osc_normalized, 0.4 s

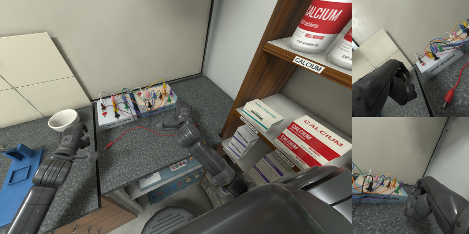R 510 -206 98, 70 -2 -72, 64 -42 64, 9, tips 18 29 107, 17 65 108, 7 43 74, -10 40 66, -22 39 59. L 527 209 74, 59 -10 -80, -80 8 -59, 10, tips 18 -30 106, 18 -65 108, 7 -44 74, -10 -40 66, -21 -39 60. Base. Camera 64 -29 571, 62 -25 -74, -37 -93 0

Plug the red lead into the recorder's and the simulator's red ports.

[-0.131, -0.134, -0.050, -0.290, 0.265, -0.148, 0.80, 0.000, 0.000, 0.000, 0.000, 0.000, 0.000, 0.000, 0.000, 0.000, 0.000, 0.000, 0.000, 0.000, 0.000, 0.000, -0.098, 0.012, -0.060, 0.319, -0.017, 0.293, 0.81, 0.000, 0.000, 0.000, 0.000, 0.000, 0.000, 0.000, 0.000, 0.000, 0.000, 0.000, 0.000, 0.000, 0.000, 0.000, 0.000, 0.000, 0.000]
